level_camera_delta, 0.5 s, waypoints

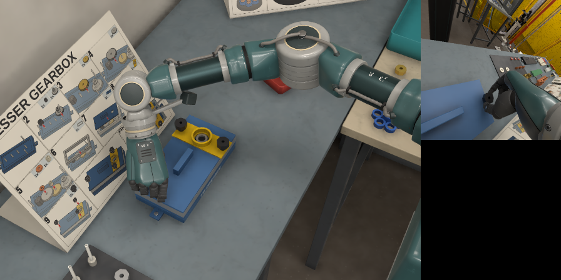R -105 968 612, 0 100 0, 23 0 -97, 11, tips 14 28 124, 15 64 125, 7 45 63, -10 43 56, -22 42 51. Base. Camera 1043, 0 79 61, 100 0 0

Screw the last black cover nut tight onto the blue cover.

R500500501500612501489t504516495i503484495r500500500l501500500 B500500500
